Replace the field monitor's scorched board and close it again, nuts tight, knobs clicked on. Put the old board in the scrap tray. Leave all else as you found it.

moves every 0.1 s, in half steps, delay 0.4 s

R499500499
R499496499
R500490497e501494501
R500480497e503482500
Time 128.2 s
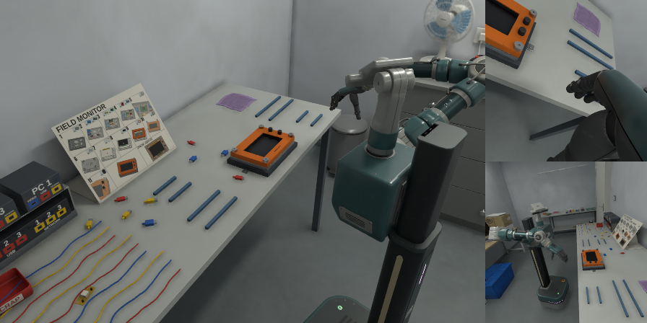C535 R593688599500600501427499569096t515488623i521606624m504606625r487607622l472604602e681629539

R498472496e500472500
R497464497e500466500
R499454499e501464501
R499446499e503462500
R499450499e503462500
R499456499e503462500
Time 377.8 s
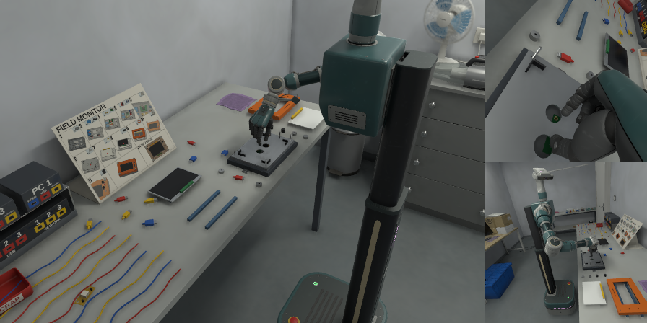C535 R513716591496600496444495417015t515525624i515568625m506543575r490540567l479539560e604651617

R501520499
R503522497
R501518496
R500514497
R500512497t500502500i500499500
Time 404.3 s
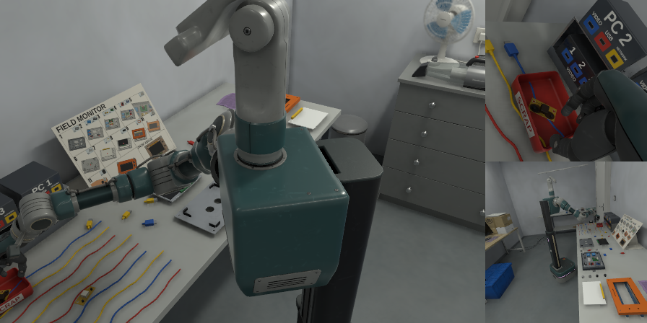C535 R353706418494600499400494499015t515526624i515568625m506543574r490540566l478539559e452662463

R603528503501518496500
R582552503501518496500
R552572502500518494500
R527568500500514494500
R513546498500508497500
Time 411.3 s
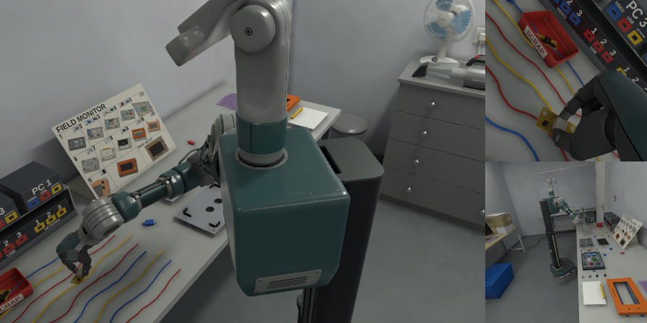C535 R391707421500600501404500527004t515533624i516559625m507545563r490543556l478541551e473665476

B488471480
B487468477
B486464473
B484461471
B482458470
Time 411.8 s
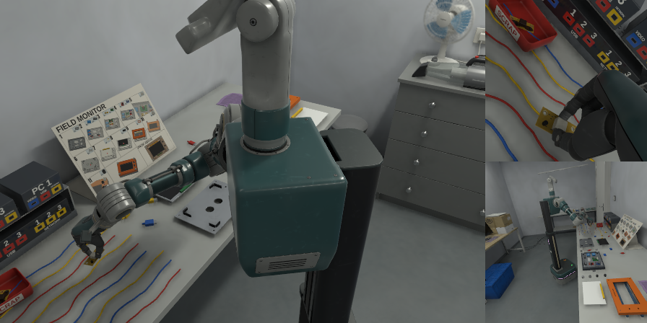C535 R396707440500600501405500532004t515533624i516559625m507545563r490543556l478541551e482665491

B481456468
B481453466
B480451464
B479449463
B478448463
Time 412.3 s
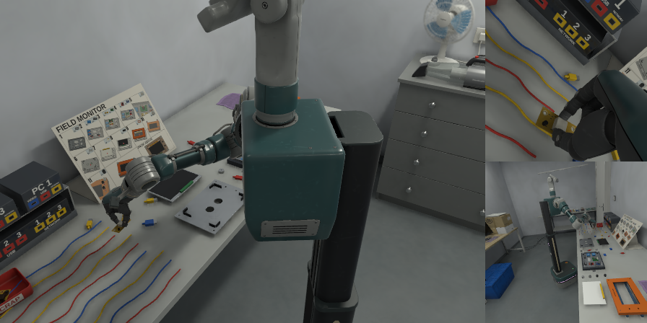C535 R410707477500600501409500542004t515533624i516559625m507545563r490543556l478541551e500665516

B478448462
B478447461
Rt503511497 B478447461
B478447462
B477447462
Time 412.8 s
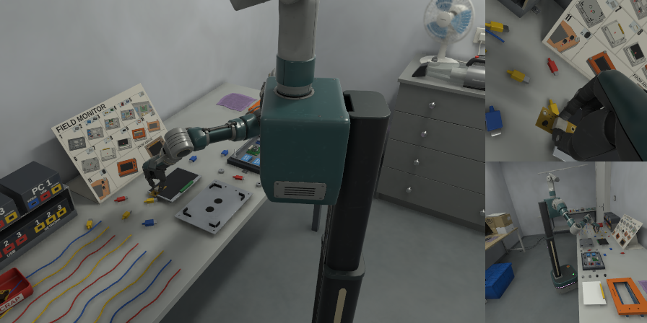C535 R429707515500600500415500553004t515533624i516559625m507545563r490543556l478541551e526665546

B478448462
B479449463
B480451464
Rt500511497 B480453466
B481455467
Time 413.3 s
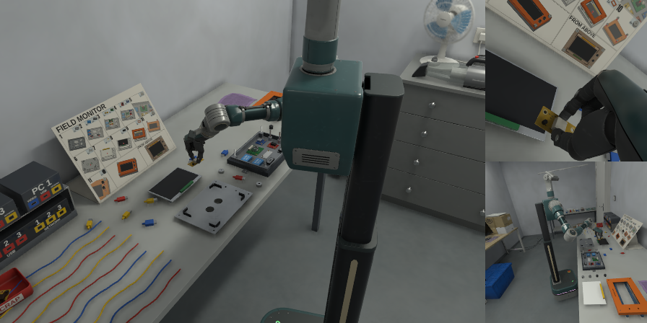C535 R461707560500600500425500566004t516533624i516559625m507545563r490543556l478541551e558665572

B482457469
B484460471
B485464474
B487467476
B488470478
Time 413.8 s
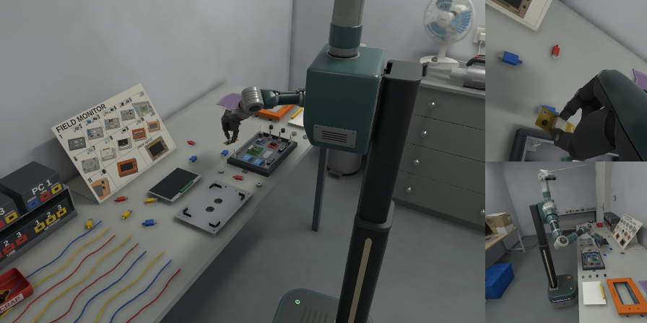C535 R488707589500600501433500574004t516533624i516559625m507545563r490543556l478541551e589665592

B490474481
B491478484
B493482487
B495486490
B497491494
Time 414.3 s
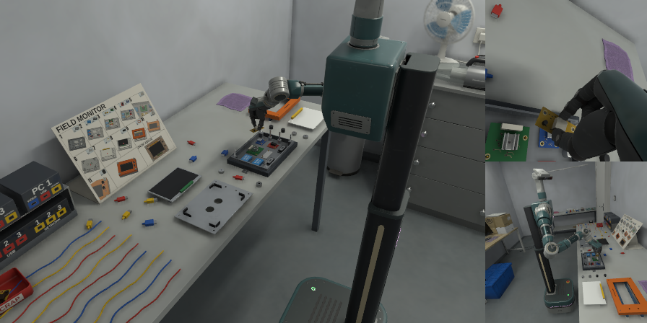C535 R514707611500600500440500580004t515533624i516559625m507545563r490543556l478541551e611665603

B498495497
hold
hold
hold
hold
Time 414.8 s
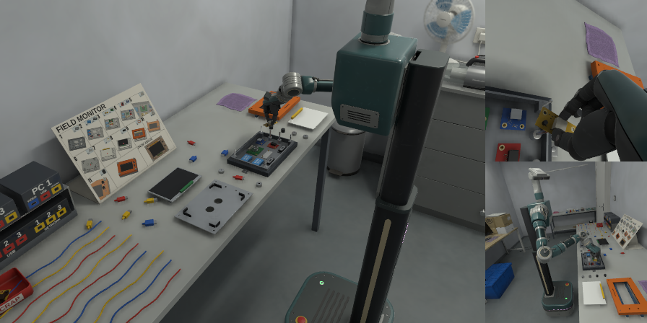C535 R523707618500600500443500582004t515533624i516559625m507545563r490543556l478541551e620665606

hold
R496498455501490501500
R487498411503478503500
R482498390504474504500
R484502394504472504500
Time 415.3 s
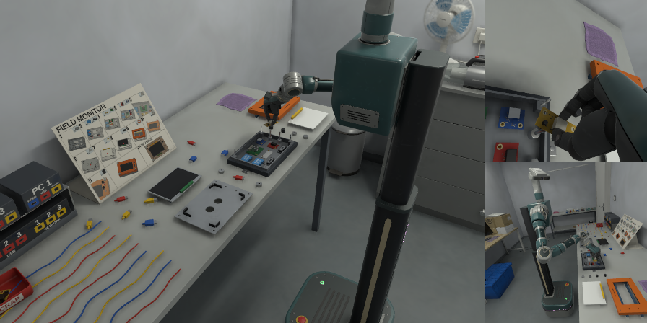C535 R523707618500600501443500582004t515533624i516559625m507545563r490543556l478541551e620665607

R487524406504470504500
R490546423504470504500e505512483
R496564455503474503500
R499566483503478503500
R501550496
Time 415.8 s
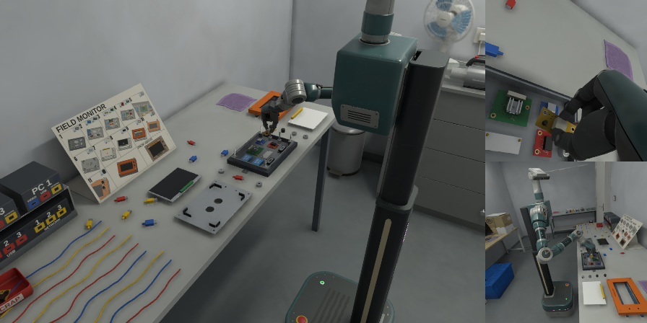C535 R519708596497600503428496569004t515533624i516559625m507545563r490543556l478541551e618671600

R501528499500496503500
R500510497499498501500
hold
hold
hold
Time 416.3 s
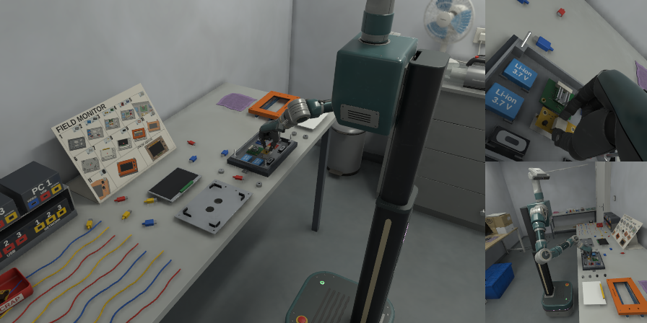C535 R518722588494600505417492555004t515533624i516559625m507545563r490543556l478541551e621672598

hold
hold
R500498497
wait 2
R500502497499498501500
R499506499499496501500
R501508499499496501500
R501508499
R501508499
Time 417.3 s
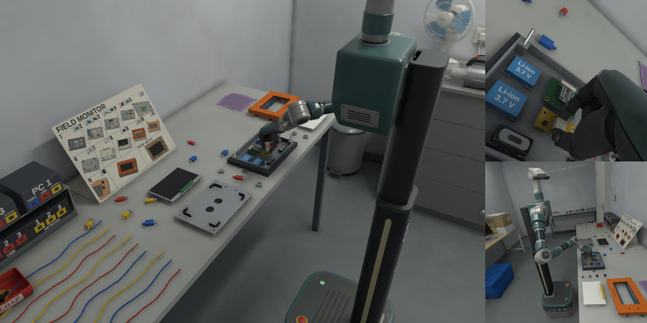C535 R518723588494600504416492554004t515533624i516559625m507545563r490543556l478541551e621672599

R500506497
hold
hold
hold
R500502497
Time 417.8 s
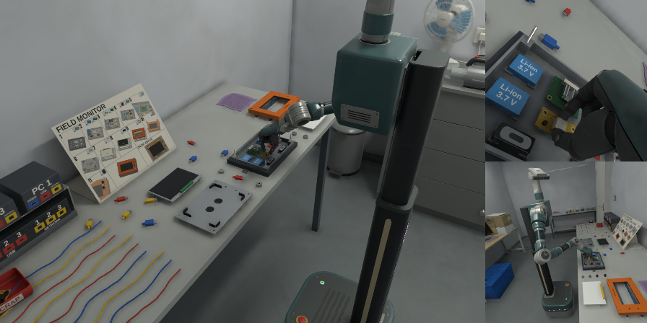C535 R518725589493600504415492552004t515533624i516559625m507545563r490543556l478541551e622672599

hold
hold
hold
Rt501506498i501494498
Rt500499500i500499500
R501500499i500501500
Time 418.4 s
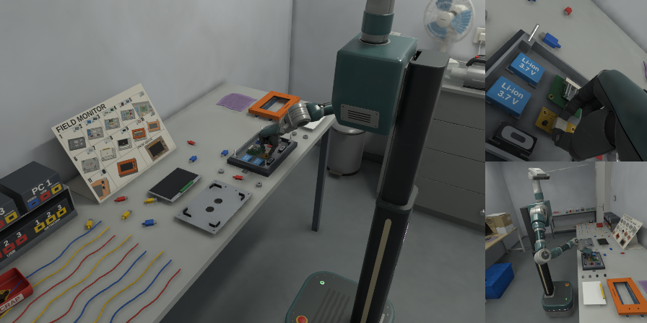C535 R518726588493600504415492552004t515533624i516559625m507545563r490543556l478541551e622672598

Rt500499500i500502500
Rt500498500i500502500
Rt500497500i499503500
Rt500496500i499505500m500499504r500498504l500500502
Rr500499504l500499503
Rm500498505r500498507l501498506
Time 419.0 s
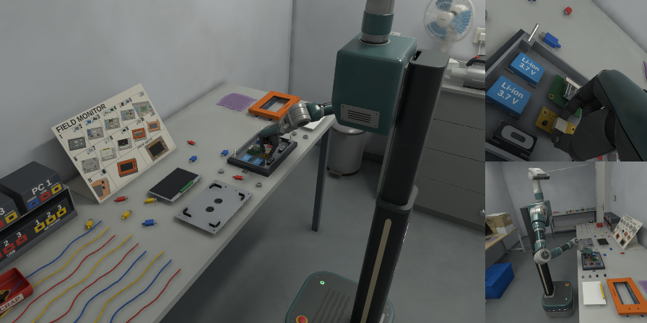C535 R518726588493600504415492552007t515531624i516561626m507545563r490543556l478541551e622672598

Rm499500506l500499504
Rr500500503l500500503
Rm500501504r500500502l500500502
Rr500500502
Rm500500502
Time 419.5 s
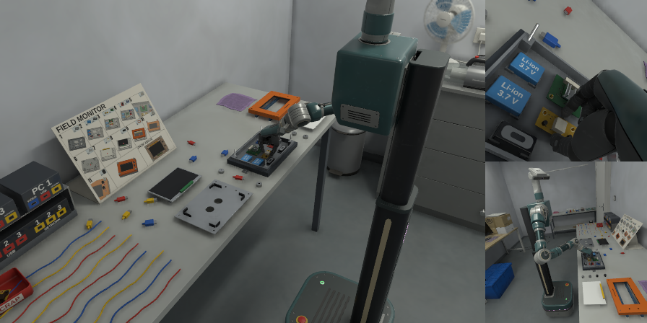C535 R518726589493600504415492552013t515527624i515567626m506543570r490540563l478540557e622672598

Rr500500501l500500501
R501482496500496500500t500499500i500501500
R501450496500488500500m500500501
R494424489501478499500t500499500
R481416471501466499500l501499501
R467432445500456497500
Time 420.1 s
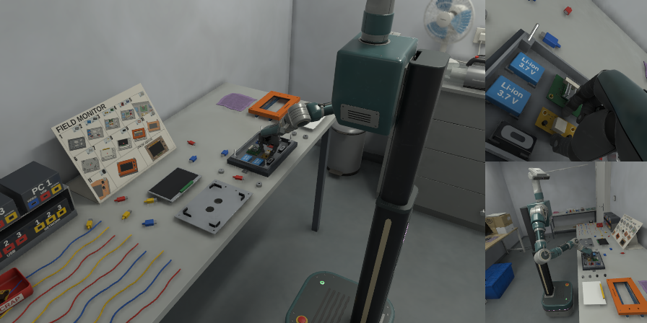C535 R518723588493600503414492550014t515526624i515567626m506543574r490541566l478540559e622671599

R453460421499452499500e441498519
R442484407500454500500e428514501
R440496403500456500500
R441498402500458500500
R443498403500460500500
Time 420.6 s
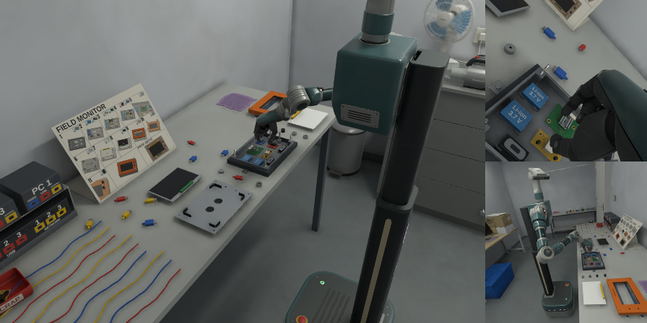C535 R512708578493600501403493521015t515526624i515568626m506543574r490541566l479539560e614666607

R441498404500460500500
R441500404500460500500
R441500404500460500500
R443498403500460500500
R443498403500460500500
